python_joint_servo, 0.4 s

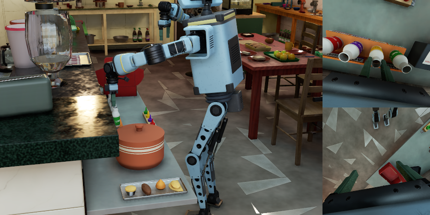R joints 100 41 -62 114 -80 115 -105, 388 -189 419, 0 1 -100, 0 100 1, 110. L joints 96 75 -105 92 -92 70 -128, 413 513 152, 0 0 -100, -58 82 1, 26. Torso joints 503. Base. Camera -724 2491 917, 37 -87 -33, -92 -39 0
right.servo_j([1.740, 0.711, -1.081, 1.981, -1.390, 2.004, -1.833])
right.gripper.move(0.110)
left.servo_j([1.671, 1.313, -1.829, 1.597, -1.609, 1.225, -2.235])
left.gripper.move(0.026)
torso.move(0.503)
base.move(0.000, 0.000, 0.000)

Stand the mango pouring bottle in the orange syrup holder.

right.servo_j([1.741, 0.712, -1.080, 1.983, -1.389, 2.004, -1.833])
left.servo_j([1.667, 1.313, -1.830, 1.598, -1.610, 1.221, -2.233])
left.gripper.move(0.049)
